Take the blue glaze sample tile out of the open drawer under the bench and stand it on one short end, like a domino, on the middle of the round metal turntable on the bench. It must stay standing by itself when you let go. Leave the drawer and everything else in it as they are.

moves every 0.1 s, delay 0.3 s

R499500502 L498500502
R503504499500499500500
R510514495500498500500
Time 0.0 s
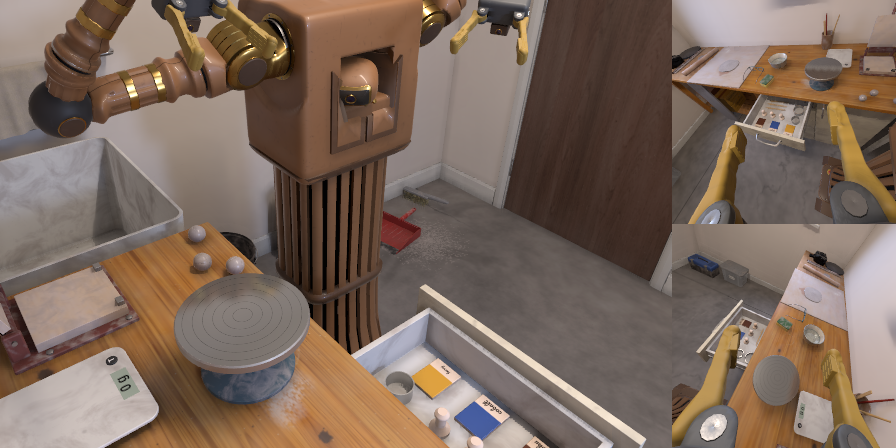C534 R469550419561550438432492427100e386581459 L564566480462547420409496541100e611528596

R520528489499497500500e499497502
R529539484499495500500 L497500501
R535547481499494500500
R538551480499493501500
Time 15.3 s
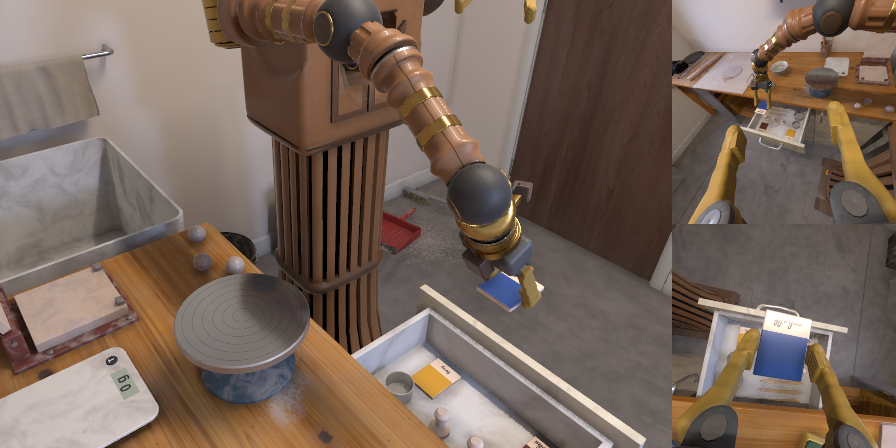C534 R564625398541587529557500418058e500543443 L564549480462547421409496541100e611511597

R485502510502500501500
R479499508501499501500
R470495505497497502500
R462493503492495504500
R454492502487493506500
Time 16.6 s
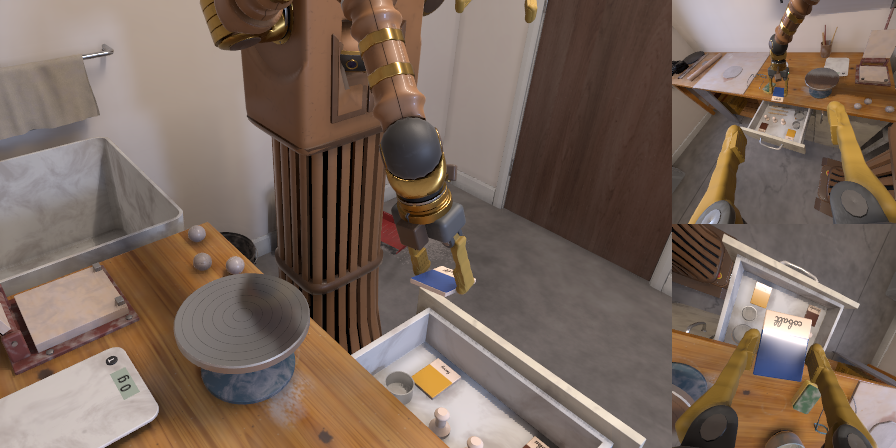C534 R536620397529595505569483430058e495516450 L564548480462547421409496541100e611511596

R431490500478495508500e466483496
R434492500478496509500
R436493499478497509500
R440495499479498510500
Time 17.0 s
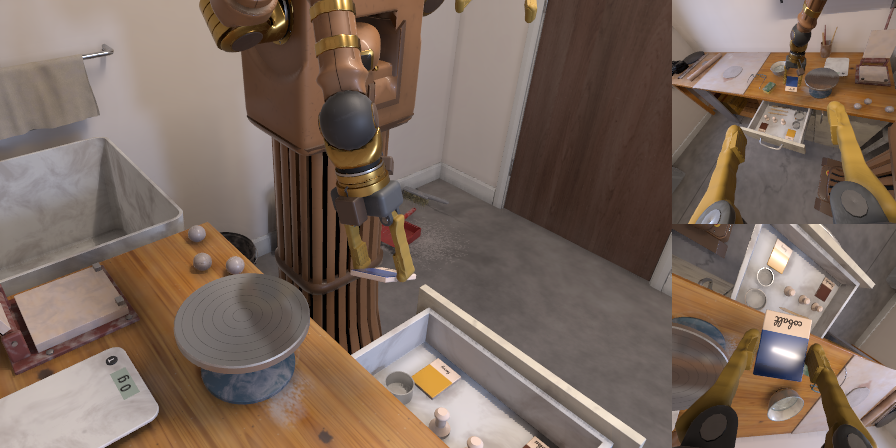C534 R514617396523596483576471441058e483503453 L564548480462547421409496541100e611511596

R444496499480499511500
R450499500480500513500
R455500500481501515500
R461501500482502516500
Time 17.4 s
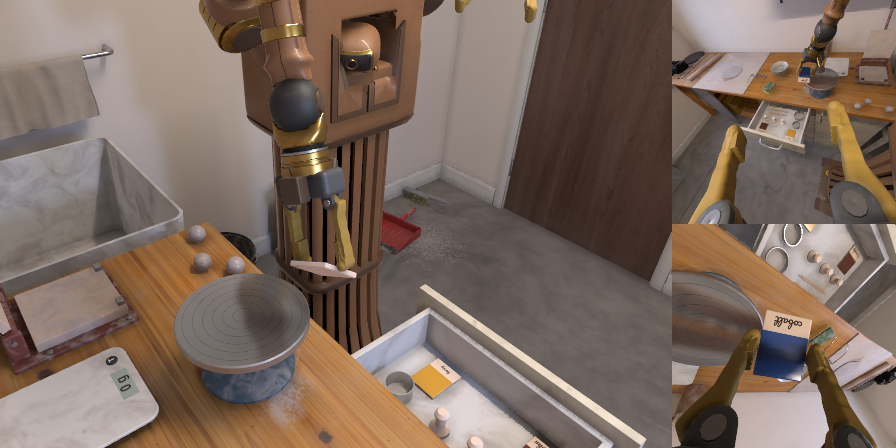C534 R493615396515591461581466453058e466496453 L564548480462547421409496541100e611511596

R466502501483502516500 L498500502
R472504501483503517500
R476505501484503518500
R481506501485504519500
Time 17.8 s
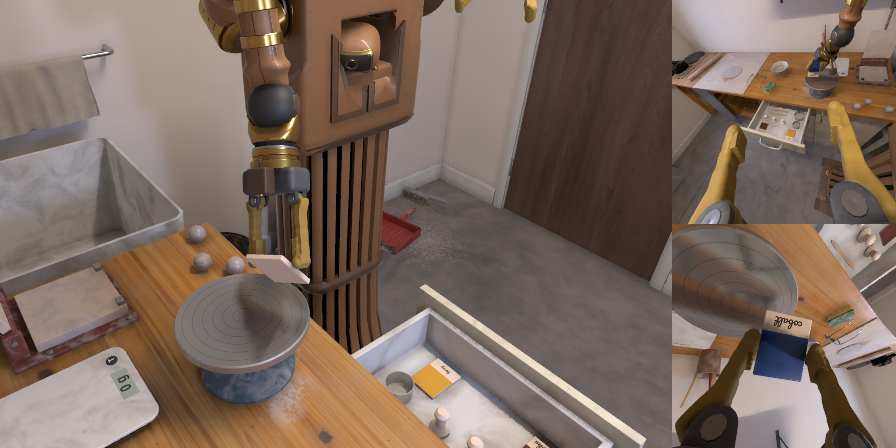C534 R479615396502582443586470460058e464497452 L564548480462547421409496541100e611511596

R484506502486504519500e577542509
R488505503487504517500e578546516
R490505503488503515500e569546518
R493504502491503513500e553540515
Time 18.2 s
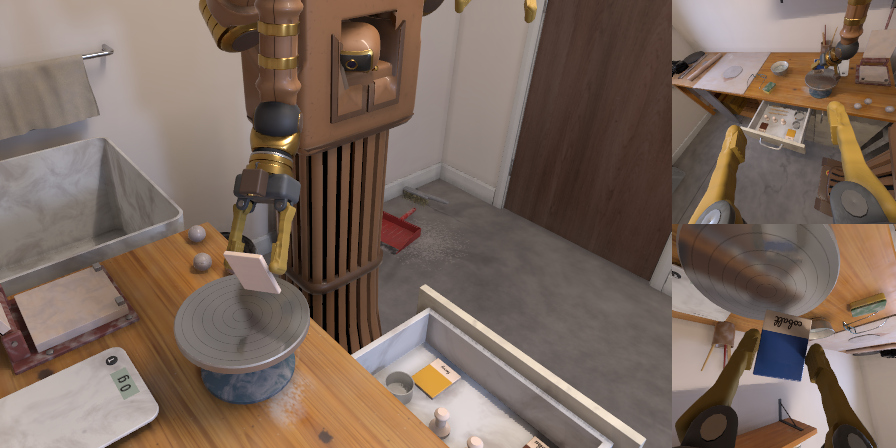C534 R471616396485569429590480461058e479503451 L564548480462547421409496541100e611511597

R495503502493502510500
R496501501496502506500
R497500502498501503500
hold
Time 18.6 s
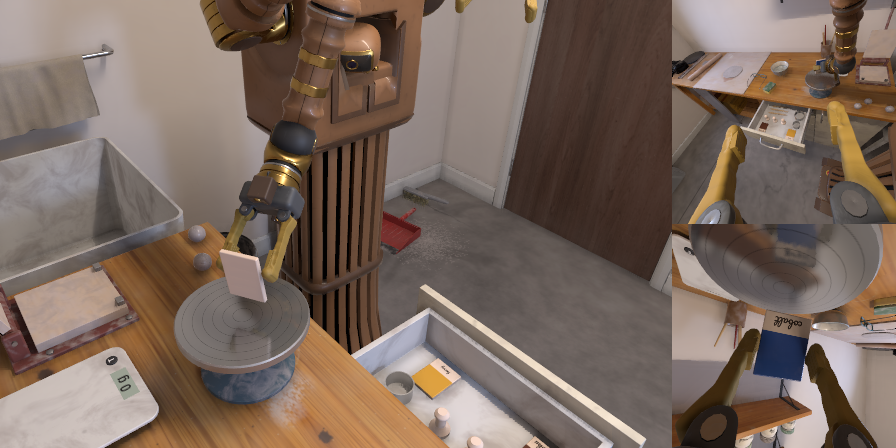C534 R468618396470555422591492460058e500515455 L565548480462547421409496541100e611511597

hold
hold
R497499501
R497500501
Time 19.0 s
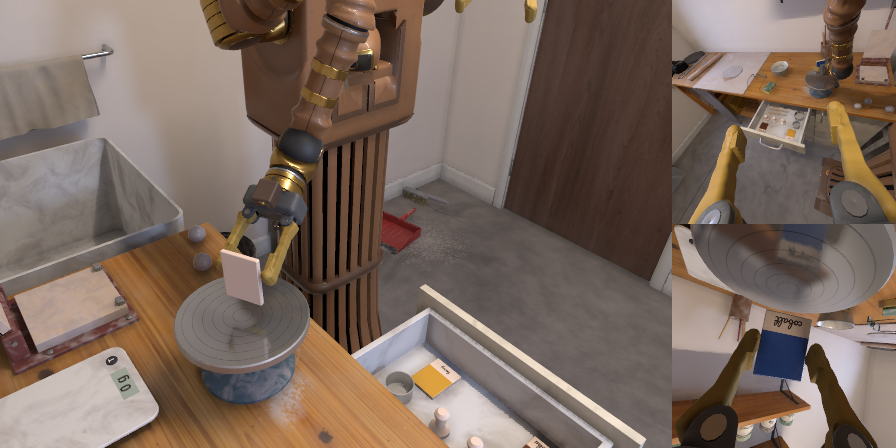C534 R467619396466550420591495459058e504519457 L564548480462547421409496541100e611511597

R495506502
R493512503499500501500
R492517504
R494518503500500501500
R495516503
R497512502
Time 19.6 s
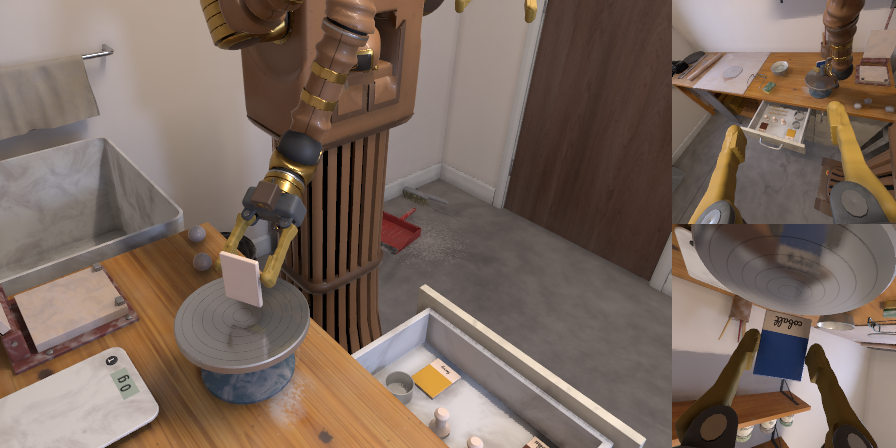C534 R467621397466550420591496459058e504521456 L564548480462547421409496541100e611511597

R497508502
R498505502
R498503502
hold
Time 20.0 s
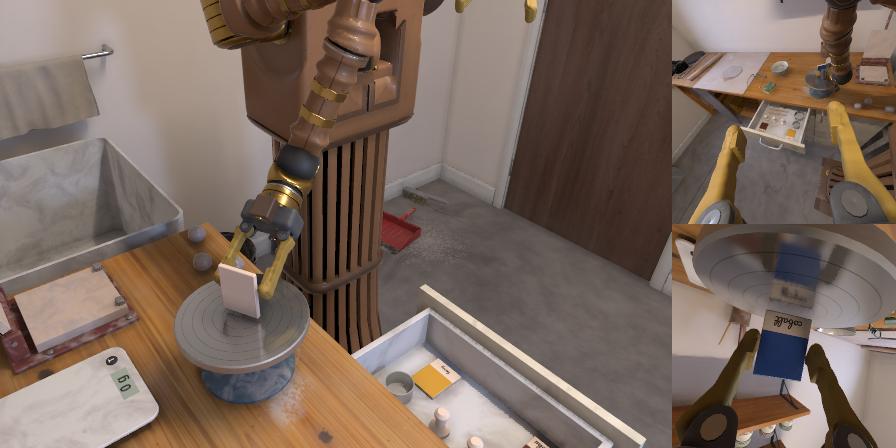C534 R466626397466550420591496459058e505527453 L564548480462547421409496541100e611511597

hold
hold
R498501501500500500540
R498501501500500500540
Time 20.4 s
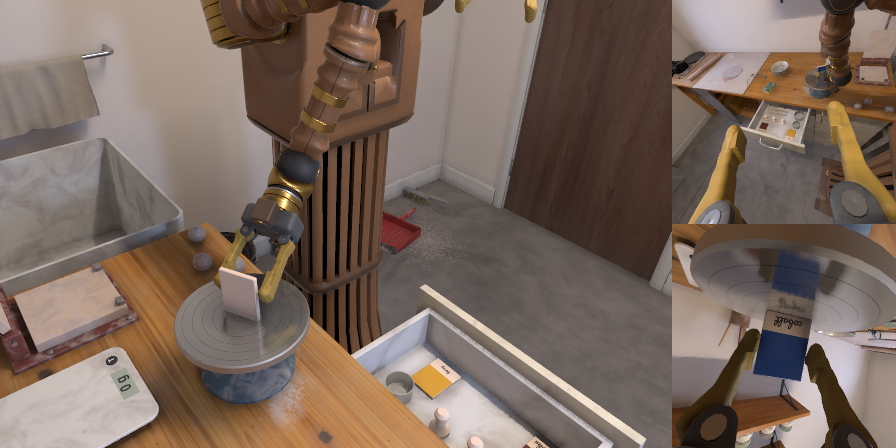C534 R466628397466550420591496459058e506529453 L564548480462547421409496541100e611511597

R498500501500500500539
hold
hold
hold
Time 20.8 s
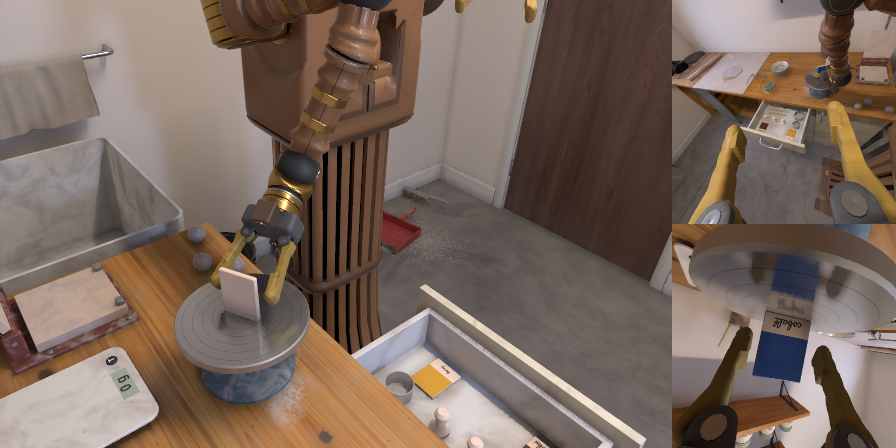C534 R466628397466550420591496459085e506529453 L564548480462547421409496541100e611511597

R500496507
R504490518e508494512
R510480532e512484524
R516471544e510471531
R518463549e503461533
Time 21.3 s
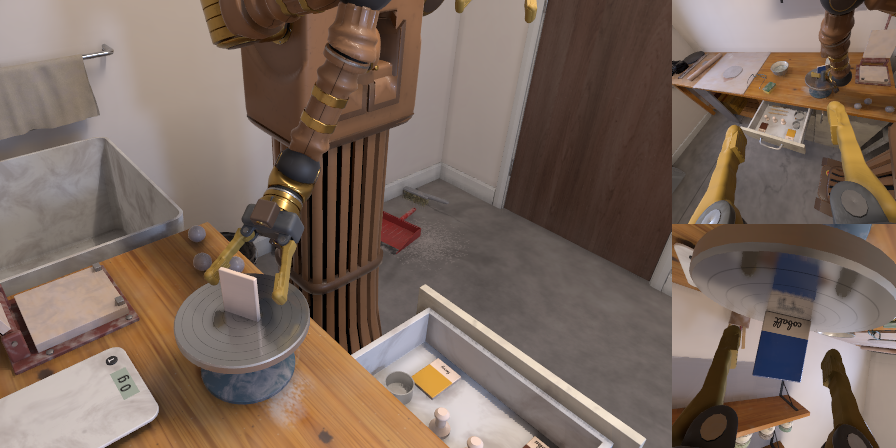C534 R466628397466550420591496459100e506529453 L564548480462547421409496541100e611511597

R517459549e492454529
R513464539e489461524
R507477524
R502490511
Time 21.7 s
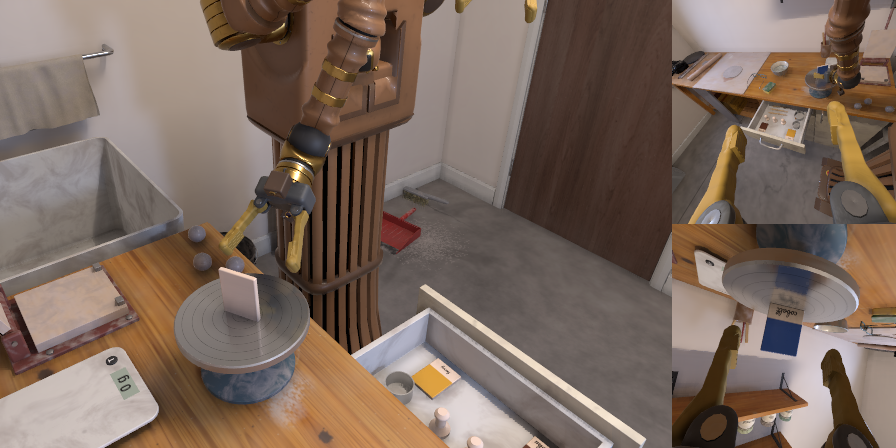C534 R471620409466550420591496459100e509519462 L564548480462547421409496541100e611511596

hold
R498500502
hold
hold
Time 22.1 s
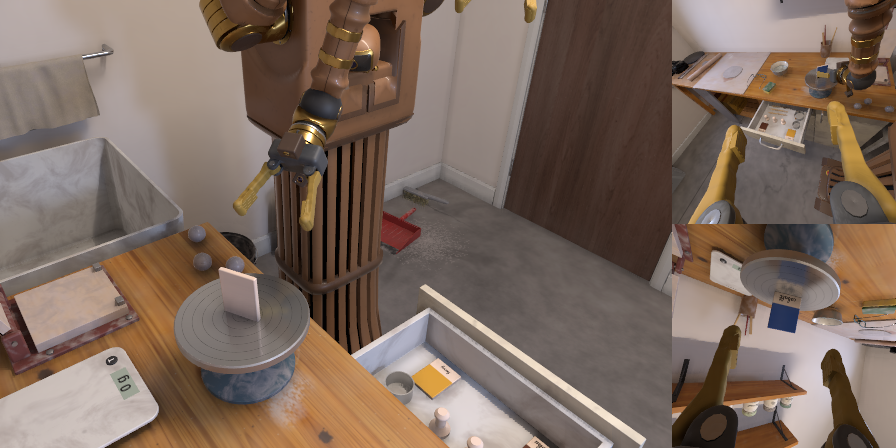C534 R475610419466550420591496459100e506509469 L564548480462547421409496541100e611511596

hold
hold
R498501502
hold
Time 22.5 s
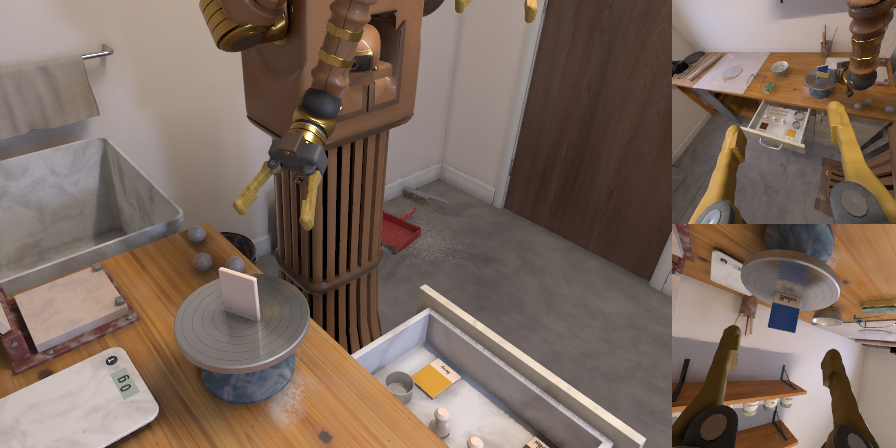C534 R475610419466550420591496459100e506508469 L564548480462547421409496541100e611511597

hold
hold
hold
hold
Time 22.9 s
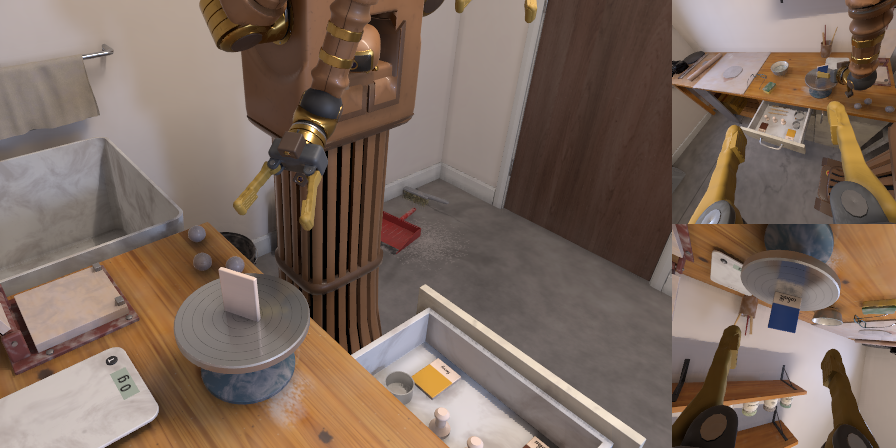C534 R475611419466550420591496459100e506509469 L564548480462547421409496541100e611511597

hold
hold
hold
hold
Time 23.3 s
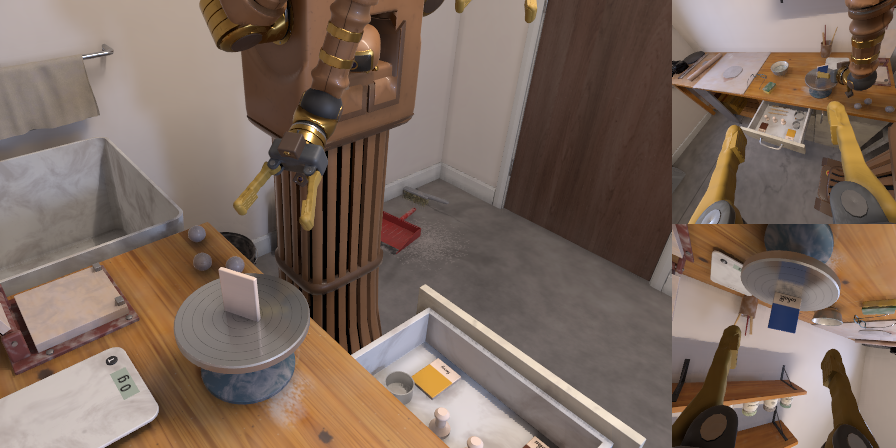C534 R475611419466550420591496459100e506509469 L564548480462547421409496541100e611511597

hold
hold
hold
hold
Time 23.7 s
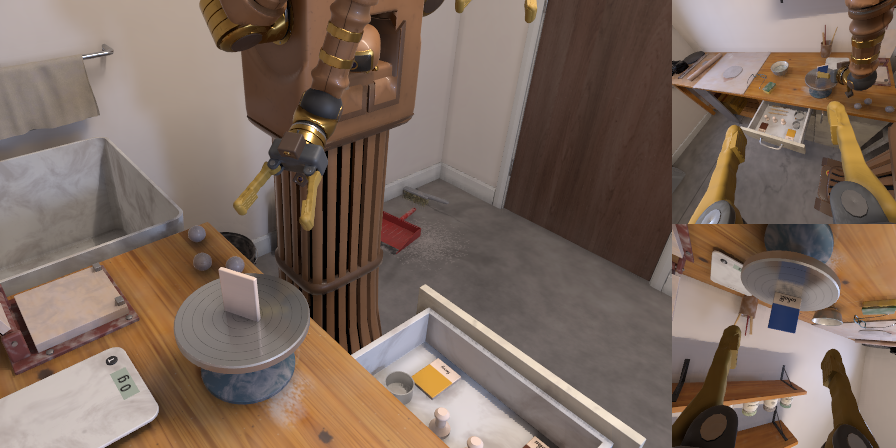C534 R475611419466550420591496459100e506509469 L564548480462547421409496541100e611511597

hold
hold
hold
hold
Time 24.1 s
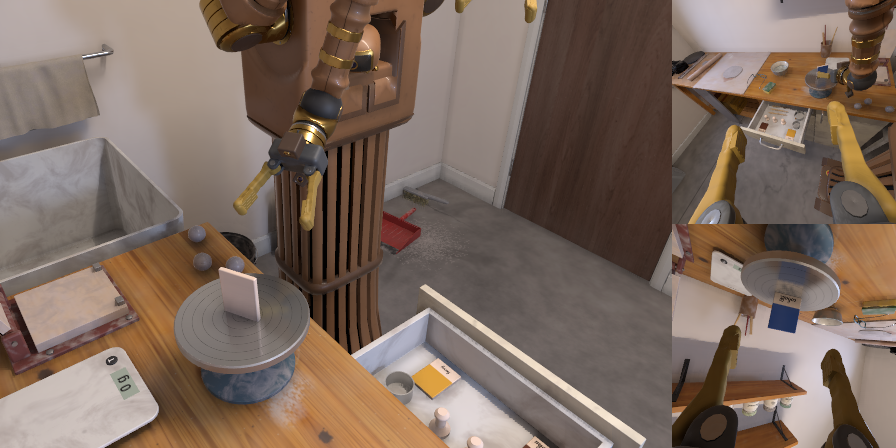C534 R475611419466550420591496459100e506509469 L564548480462547421409496541100e611511597

hold
hold
hold
hold
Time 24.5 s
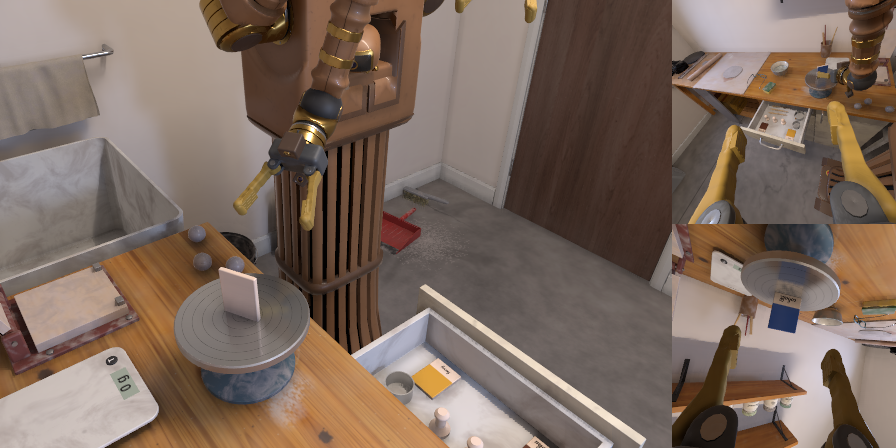C534 R475611419466550420591496459100e506509469 L564548480462547421409496541100e611511597

done
